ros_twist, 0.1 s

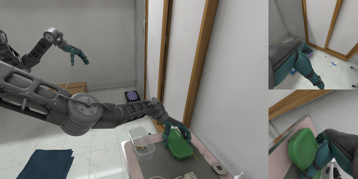R 661 -454 18, -19 -54 -82, 95 -32 0, 95, tips 18 -17 121, 21 93 126, 4 92 125, -13 92 122. L 429 209 308, 6 -53 -85, -91 -37 17, 96, tips 15 12 123, 21 -106 124, 4 -106 125, -13 -107 122. Base. Camera 222 -721 572, 50 73 -47, 82 -57 -2

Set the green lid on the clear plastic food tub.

right_twist: {linear: {x: 0.002, y: 0.000, z: 0.081}, angular: {x: 0.00, y: 0.00, z: 0.00}}
right_gripper: {position: 0.080}
right_thumb: {thumb_x: 0.000, thumb_y: 0.000, thumb_z: 0.000}
right_index: {index_x: 0.000, index_y: 0.000, index_z: 0.000}
right_middle: {middle_x: 0.000, middle_y: 0.000, middle_z: 0.000}
right_ring: {ring_x: 0.000, ring_y: 0.000, ring_z: 0.000}
left_twist: {linear: {x: 0.000, y: 0.000, z: 0.000}, angular: {x: 0.00, y: 0.00, z: 0.00}}
left_gripper: {position: 0.096}
left_thumb: {thumb_x: 0.000, thumb_y: 0.000, thumb_z: 0.000}
left_index: {index_x: 0.000, index_y: 0.000, index_z: 0.000}
left_middle: {middle_x: 0.000, middle_y: 0.000, middle_z: 0.000}
left_ring: {ring_x: 0.000, ring_y: 0.000, ring_z: 0.000}
cmd_vel: {linear: {x: 0.000, y: 0.000}, angular: {z: 0.00}}
